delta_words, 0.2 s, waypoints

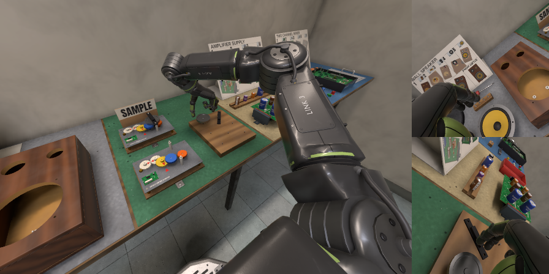R -12 344 542, 0 100 0, 86 0 51, 75, tips 15 2 124, 24 91 126, 7 92 125, -10 40 66, -22 39 59. L -414 79 -79, 0 100 0, 55 0 -84, 96, tips 15 12 123, 21 -106 124, 4 -106 125, -13 -107 122, -28 -104 102. Base. Head -33 42. Camera 433, 0 67 74, 100 0 0

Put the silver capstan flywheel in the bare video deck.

R down 2 away 1 cw 1 close 1t500500500i500500500m500500500r500500500l500500500 L right 0 B500500500 E501500
